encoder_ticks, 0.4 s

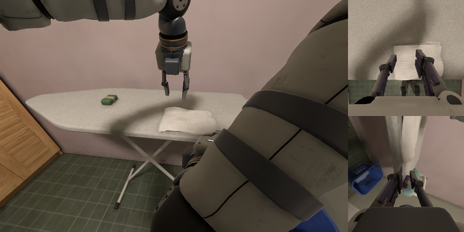R joints 157 -2 66 138 -102 -105 57, 377 -94 923, 84 -39 -37, 41 0 91, 19. L joints 151 10 72 73 -69 -80 -124, 526 27 994, 38 -2 -93, -5 -100 0, 46. Torso joints 376. Camera 154 6 1151, 82 6 -58, 7 -100 0
3832,2023,2803,3615,882,852,2692,19,3771,2163,2864,2880,1260,1138,635,46,376

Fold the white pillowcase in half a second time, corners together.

3851,2139,2839,3608,891,926,2569,19,3771,2174,2861,2882,1264,1134,629,46,376
